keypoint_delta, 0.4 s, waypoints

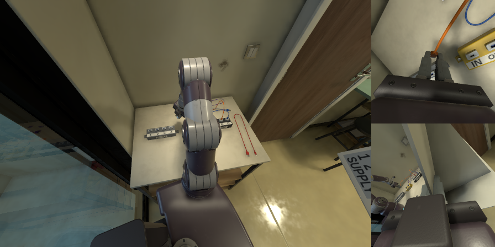R 585 399 -143, 10 22 97, 85 49 -20, 7. L -44 634 561, -22 94 27, 74 34 -58, 14. Base. Head 70 52. Camera 734, 0 79 62, 100 0 0

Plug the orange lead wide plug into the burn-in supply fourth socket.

R499501499507499500495492503 L467505440526476568540490540 B500500500 E500500
